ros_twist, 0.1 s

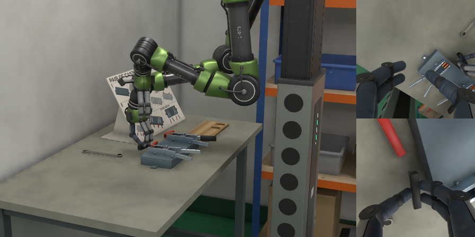R 468 57 847, -30 7 -95, -92 22 31, 9, tips 0 -13 144, 12 13 146, -12 13 146. L 379 229 1024, 0 0 -100, 55 -83 0, 32, tips 0 25 145, 12 -24 147, -12 -24 147. Base. Camera -480 1904 1549, 38 -88 -28, -92 -40 0

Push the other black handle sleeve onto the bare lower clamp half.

right_twist: {linear: {x: 0.000, y: 0.000, z: 0.000}, angular: {x: 0.00, y: 0.00, z: 0.00}}
right_gripper: {position: 0.000}
right_thumb: {thumb_x: 0.000, thumb_y: 0.000, thumb_z: 0.000}
right_index: {index_x: 0.000, index_y: 0.000, index_z: 0.000}
right_middle: {middle_x: 0.000, middle_y: 0.000, middle_z: 0.000}
left_twist: {linear: {x: 0.000, y: 0.000, z: 0.000}, angular: {x: 0.00, y: 0.00, z: 0.00}}
left_gripper: {position: 0.032}
left_thumb: {thumb_x: 0.000, thumb_y: 0.000, thumb_z: 0.000}
left_index: {index_x: 0.000, index_y: 0.000, index_z: 0.000}
left_middle: {middle_x: 0.000, middle_y: 0.000, middle_z: 0.000}
cmd_vel: {linear: {x: 0.000, y: 0.000}, angular: {z: 0.00}}
